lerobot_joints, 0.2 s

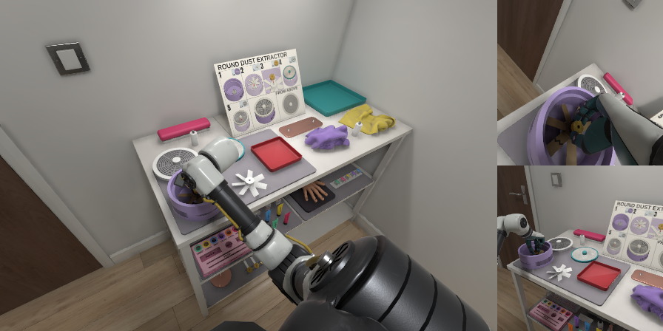R joints 16 20 112 17 -87 7, 498 -316 864, -1 -1 -100, 100 -1 -1, 17, tips 17 31 124, 23 63 125, 6 64 125, -10 41 61, -21 40 55. Torso joints 321. Base. Head -47 42. Camera 74 -65 1425, 47 -54 -69, -73 -68 4
{"j1.pos": 15.8, "j2.pos": 19.7, "j3.pos": 112.0, "j4.pos": 17.0, "j5.pos": -87.1, "j6.pos": 7.3, "grip.pos": 18, "thumb_x.pos": 16.6, "thumb_y.pos": 31.3, "thumb_z.pos": 123.7, "index_x.pos": 23.0, "index_y.pos": 63.3, "index_z.pos": 124.7, "middle_x.pos": 5.9, "middle_y.pos": 63.6, "middle_z.pos": 124.7, "ring_x.pos": -9.9, "ring_y.pos": 40.6, "ring_z.pos": 61.1, "little_x.pos": -20.9, "little_y.pos": 40.0, "little_z.pos": 54.9, "t1.pos": 321.2, "forward.pos": 0.0, "left.pos": 0.0, "turn_left.pos": 0.0, "pan.pos": -46.8, "tilt.pos": 41.7}

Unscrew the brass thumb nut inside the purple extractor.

{"j1.pos": 17.2, "j2.pos": 30.8, "j3.pos": 108.4, "j4.pos": 44.9, "j5.pos": -84.1, "j6.pos": -15.2, "grip.pos": 2, "thumb_x.pos": 14.7, "thumb_y.pos": 47.3, "thumb_z.pos": 118.7, "index_x.pos": 22.3, "index_y.pos": 55.4, "index_z.pos": 122.8, "middle_x.pos": 5.9, "middle_y.pos": 56.2, "middle_z.pos": 121.9, "ring_x.pos": -10.0, "ring_y.pos": 40.6, "ring_z.pos": 58.8, "little_x.pos": -20.8, "little_y.pos": 39.9, "little_z.pos": 53.1, "t1.pos": 321.2, "forward.pos": 0.0, "left.pos": 0.0, "turn_left.pos": 0.0, "pan.pos": -46.6, "tilt.pos": 41.7}
